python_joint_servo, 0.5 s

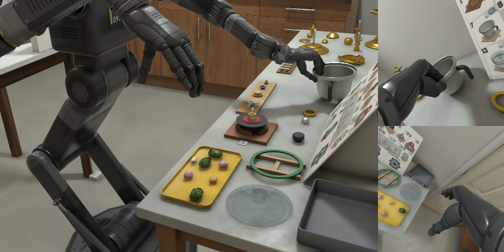R joints 51 76 -25 117 -107 86 -148, 425 -378 320, 0 0 -100, 100 0 0, 96, tips 15 -12 123, 21 106 124, 4 106 125, -13 107 122, -28 104 102. L joints 43 52 -64 96 -10 -68 93, 576 377 91, 45 26 -85, -74 -42 -52, 0, tips 15 -38 124, 21 -51 126, 4 -52 124, -12 -60 121, -27 -63 109. Torso joints 339. Base. Camera 766 -984 584, -40 80 -46, 90 44 -3
right.servo_j([0.886, 1.328, -0.439, 2.047, -1.874, 1.503, -2.576])
right.gripper.move(0.096)
right.move_thumb(0.015, -0.012, 0.123)
right.move_index(0.021, 0.106, 0.124)
right.move_middle(0.004, 0.106, 0.125)
right.move_ring(-0.013, 0.107, 0.122)
right.move_little(-0.028, 0.104, 0.102)
left.servo_j([0.756, 0.914, -1.125, 1.681, -0.170, -1.184, 1.620])
left.gripper.move(0.000)
left.move_thumb(0.015, -0.038, 0.124)
left.move_index(0.021, -0.051, 0.126)
left.move_middle(0.004, -0.052, 0.124)
left.move_ring(-0.012, -0.060, 0.121)
left.move_little(-0.027, -0.063, 0.109)
torso.move(0.339)
base.move(0.000, 0.000, 0.000)

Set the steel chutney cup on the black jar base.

right.servo_j([0.888, 1.328, -0.438, 2.047, -1.873, 1.506, -2.577])
left.servo_j([0.766, 0.863, -1.147, 1.954, -0.178, -1.482, 1.567])
left.move_thumb(0.020, -0.071, 0.107)
left.move_index(0.019, -0.031, 0.117)
left.move_middle(0.004, -0.045, 0.121)
left.move_ring(-0.012, -0.058, 0.120)
